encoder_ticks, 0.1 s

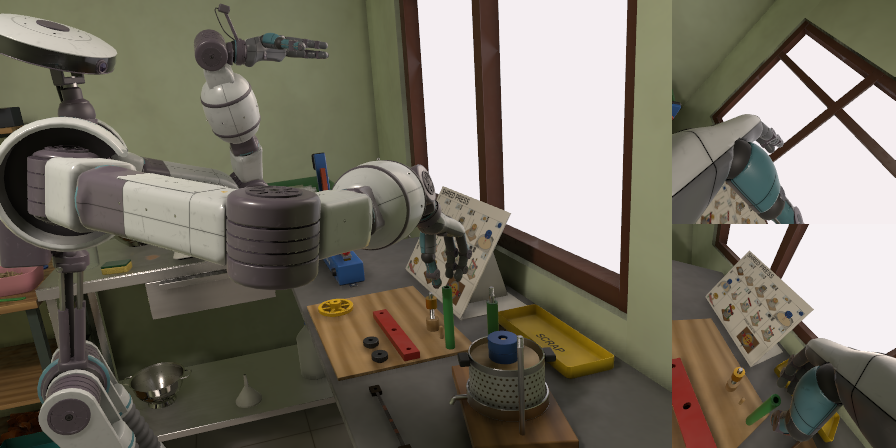R joints 87 62 -86 104 63 -52 33, 719 -292 191, 1 0 -100, 96 30 1, 36, tips 21 30 153, 33 86 155, 9 86 154. L joints 74 16 -16 134 17 -110 112, 609 94 721, 71 -68 -17, -69 -72 3, 119, tips 21 14 152, 30 -130 154, 6 -130 154. Torso joints 556. Base. Camera 109 -1245 631, 35 90 -26, 92 -38 -11
3042,2753,1072,3236,2766,1458,2422,36,21,30,153,33,86,155,9,86,154,2893,2235,1861,3572,2245,800,3318,119,21,14,152,30,-130,154,6,-130,154,556,0,0,2048

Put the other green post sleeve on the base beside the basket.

3038,2743,1053,3233,2744,1474,2443,36,22,30,153,33,86,155,9,86,154,2893,2235,1860,3573,2245,799,3318,119,21,13,152,30,-130,154,6,-130,154,556,0,0,2048
